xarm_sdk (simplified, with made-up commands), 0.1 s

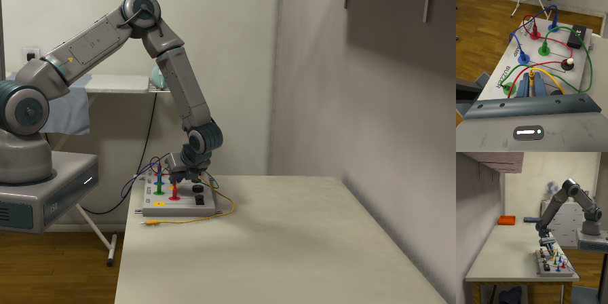R 349 338 59, -47 54 -70, 76 65 -1, 10. Camera 747 -1270 605, -15 95 -27, 99 17 4
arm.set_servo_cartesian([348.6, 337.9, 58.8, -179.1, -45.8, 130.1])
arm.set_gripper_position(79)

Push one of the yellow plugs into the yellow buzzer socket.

arm.set_servo_cartesian([348.6, 338.1, 45.7, -179.0, -45.6, 130.1])
arm.set_gripper_position(1)
